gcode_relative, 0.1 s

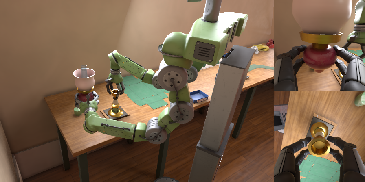R 567 -72 175, 0 0 -100, 100 -1 0, 42, tips 18 -29 147, 18 29 147, -18 29 146, -18 -29 147. L 593 174 263, 78 -63 1, -63 -78 0, 71, tips 19 45 147, 18 -43 147, -18 -41 147, -18 43 147. Base. Camera -204 954 972, 44 -74 -52, -84 -53 5

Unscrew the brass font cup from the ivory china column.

T1 G91 G1 X0.0 Y0.0 Z0.0 A0.0 B0.0 C0.0 S32.9
T1 M100 (thumb) 0.0 2.0 0.0
T1 M100 (index) 0.0 -3.0 0.0
T1 M100 (middle) 0.0 -2.0 0.0
T1 M100 (ring) 0.0 3.0 0.0
T2 G91 G1 X0.0 Y0.0 Z0.0 A0.0 B0.0 C0.0 S56.6
